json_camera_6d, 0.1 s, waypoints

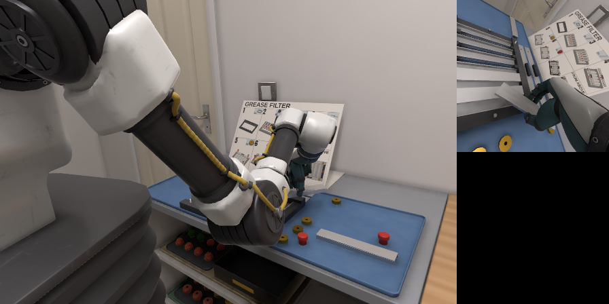R 192 105 821, 11 94 32, -18 -30 94, 25, tips 15 26 124, 23 67 125, 6 67 125, -10 42 56, -22 42 51. Base. Camera 1284, -7 -95 -30
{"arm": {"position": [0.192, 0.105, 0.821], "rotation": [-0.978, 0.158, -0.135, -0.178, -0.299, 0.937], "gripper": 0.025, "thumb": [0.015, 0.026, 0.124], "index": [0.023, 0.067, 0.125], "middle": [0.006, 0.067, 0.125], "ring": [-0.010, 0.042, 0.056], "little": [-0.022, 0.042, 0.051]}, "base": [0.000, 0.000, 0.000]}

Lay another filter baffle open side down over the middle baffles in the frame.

{"arm": {"position": [0.126, 0.103, 0.839], "rotation": [-0.885, 0.243, -0.397, -0.452, -0.250, 0.856], "gripper": 0.011, "thumb": [0.016, 0.039, 0.120], "index": [0.023, 0.060, 0.123], "middle": [0.006, 0.060, 0.123], "ring": [-0.010, 0.042, 0.056], "little": [-0.021, 0.041, 0.052]}, "base": [0.000, 0.000, 0.000]}
